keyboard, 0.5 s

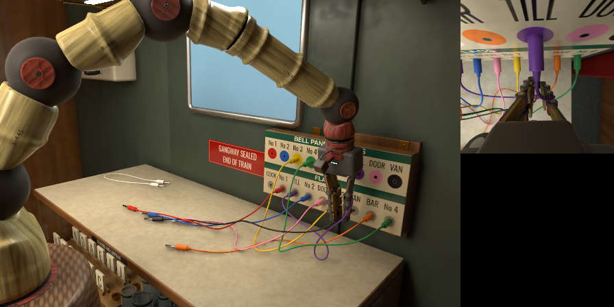R 279 365 822, 15 98 15, 72 0 -69, 14. Base. Camera 486, 0 25 97, 100 -1 0

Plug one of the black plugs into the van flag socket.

> d1 x14
